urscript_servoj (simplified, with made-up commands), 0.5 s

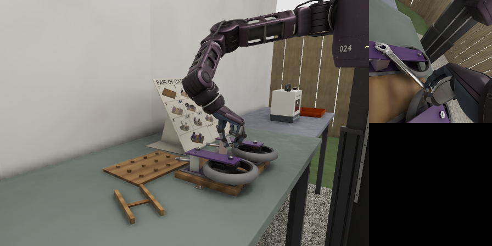R joints 81 32 -117 76 126 -78 -127, 416 -136 98, -3 1 -100, -93 36 3, 13, tips 12 25 104, 20 51 104, 6 51 105, -9 36 47, -18 35 42. Torso joints 777. Base. Camera 836 448 307, -41 -89 -21, -91 42 1
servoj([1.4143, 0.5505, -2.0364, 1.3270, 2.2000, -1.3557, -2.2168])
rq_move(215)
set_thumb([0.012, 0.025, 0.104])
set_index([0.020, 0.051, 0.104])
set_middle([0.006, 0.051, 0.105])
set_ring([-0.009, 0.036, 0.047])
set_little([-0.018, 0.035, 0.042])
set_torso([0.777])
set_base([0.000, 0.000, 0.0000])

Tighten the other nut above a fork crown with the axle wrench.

servoj([1.4081, 0.5558, -2.0306, 1.3014, 2.2088, -1.3612, -2.2117])
rq_move(253)
set_thumb([0.015, 0.042, 0.098])
set_index([0.019, 0.043, 0.102])
set_middle([0.005, 0.042, 0.101])
set_base([0.000, 0.000, -0.0004])
